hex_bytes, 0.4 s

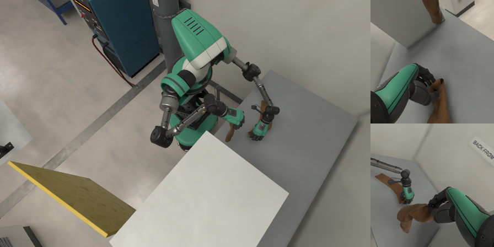R 210 834 373, 17 98 -2, 97 -18 -18, 0, tips 16 50 120, 23 59 127, 5 54 126, -13 48 121, -27 49 109. L 405 1167 422, 0 100 1, 52 -1 85, 23, tips 15 -28 124, 21 -66 125, 4 -66 125, -13 -67 122, -28 -69 109. Base. Camera 1993, -5 91 40, 100 5 0

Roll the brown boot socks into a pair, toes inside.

7F98047FA7FD7D684FFFF8008008008008008008008008008008008008008008008077FB78C800800800A377FE85A7FF8007AC8007FF7A78007FF7A78008007AE800800800800
